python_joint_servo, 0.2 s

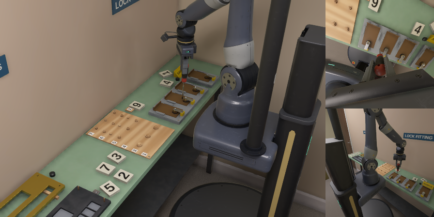R joints 23 13 116 1 51 -61, 331 -113 191, -1 1 -100, 60 -80 -1, 26. Torso joints 473. Base. Camera -260 1253 1008, 37 -74 -57, -89 -46 2
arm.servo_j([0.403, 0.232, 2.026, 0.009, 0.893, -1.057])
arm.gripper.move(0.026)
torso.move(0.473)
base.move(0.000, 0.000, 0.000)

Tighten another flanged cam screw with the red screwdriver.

arm.servo_j([0.479, 0.264, 1.995, 0.001, 0.892, -1.167])
arm.gripper.move(0.017)
